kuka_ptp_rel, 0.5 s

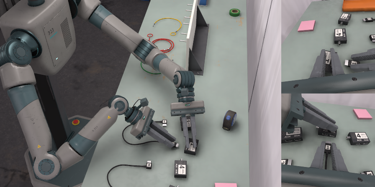R joints 34 36 -43 122 13 -82 -131, 677 -207 24, 79 4 -61, 6 -100 0, 19. L joints 55 -1 -48 67 59 -56 156, 757 -208 37, 32 -74 -59, -92 -39 -1, 15. Torso joints 629. Camera 934 -1056 1118, -29 67 -68, 94 34 -6

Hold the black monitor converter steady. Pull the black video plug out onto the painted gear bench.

R: PTP_REL {A1 -0.23, A2 -0.04, A3 -0.22, A4 0.09, A5 -0.20, A6 -0.06, A7 0.18}
R: GRIP(0.0)
